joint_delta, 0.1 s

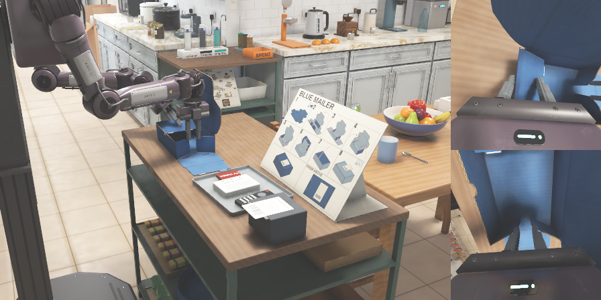R joints 15 -5 -12 79 -25 -94 -51, 504 -82 934, 0 0 -100, 100 -1 0, 26. L joints -6 10 -18 98 -10 -54 35, 509 108 928, 55 -18 -82, 0 -98 21, 46. Torso joints 921. Base. Camera -98 -1612 1545, 40 84 -38, 90 -43 -1

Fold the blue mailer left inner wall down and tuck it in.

R501502498490501507501500 L559545374445654483455499 B500500500
